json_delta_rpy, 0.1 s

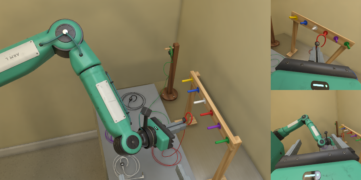R 582 -125 493, -1 99 -10, 99 0 -12, 110. L 775 129 258, 95 24 -20, 28 -94 20, 4. Camera 491 -336 977, 18 67 -72, 97 -25 1

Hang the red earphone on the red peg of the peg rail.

{"left": {"position": {"x": 0.0, "y": 0.1, "z": 0.0}, "grip": 0.01}}
